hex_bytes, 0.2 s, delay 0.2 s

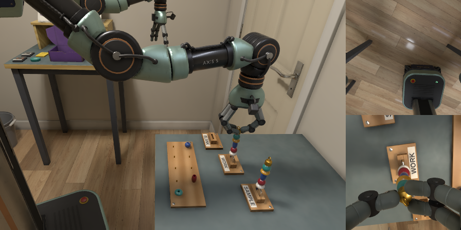R 203 375 529, 0 100 0, -100 0 2, 6, tips 0 -12 129, 12 9 130, -12 11 131. L -53 295 1184, 0 100 0, 46 0 -89, 126, tips 0 75 145, 12 -74 147, -12 -74 147. Base. Camera 502, 2 52 85, 100 -4 0

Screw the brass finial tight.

8087FE8007F97FDD33FFF800800800800800800800800800800800800800800800000800800800800800800800800800800800800
